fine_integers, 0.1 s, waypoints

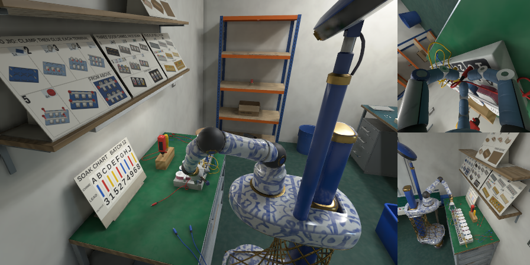R 423 -143 68, -4 -72 -70, 89 29 -35, 20, tips 0 -18 133, 15 8 133, -16 9 133. Base. Camera 169 837 837, 23 -87 -43, -97 -26 0
42312,-14294,6817,13727,21990,-9581,1969,0,-1825,13258,1496,849,13272,-1565,904,13253,0,0,0

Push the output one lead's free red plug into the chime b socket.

42482,-13127,7815,13713,21966,-9599,1977,0,-1858,13291,1502,905,13236,-1633,956,13323,24,43,0
